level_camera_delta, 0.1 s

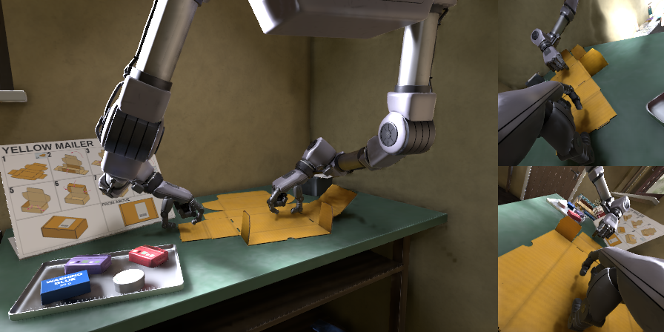R 98 315 954, -12 99 -3, -95 -12 -28, 26, tips 15 18 108, 23 75 110, 5 44 74, -11 40 66, -27 38 59. L -190 317 872, 12 99 3, -96 12 -27, 26, tips 16 -18 109, 23 -75 109, 5 -44 74, -11 -40 66, -27 -38 59. Base. Camera 1109, 0 17 99, 100 3 0

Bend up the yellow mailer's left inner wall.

R503516501t500500500i500500500m500500500r500500500l500500499 L504513501t500500500i500501500m500500499r500500500l500500500 B500500500
